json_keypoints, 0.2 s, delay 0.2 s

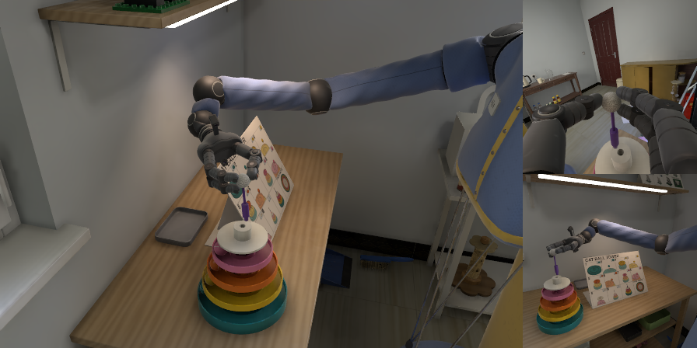R 725 179 360, -55 83 -8, 82 52 -22, 20, tips 0 -22 176, 15 19 177, -15 22 178. Camera 584 960 827, 11 -86 -50, -99 -14 2
{"arm": {"points": [791.7, 79.0, 370.2, 709.0, 168.1, 364.8, 741.8, 189.0, 355.8], "thumb": [0.0, -22.0, 175.6], "index": [15.2, 18.8, 177.2], "middle": [-15.2, 22.1, 177.8]}}

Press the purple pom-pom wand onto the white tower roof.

{"arm": {"points": [790.5, 79.0, 367.2, 714.8, 172.3, 356.7, 735.5, 185.4, 352.9], "thumb": [0.0, -8.7, 170.6], "index": [15.2, 10.5, 174.8], "middle": [-15.2, 8.0, 172.7]}}
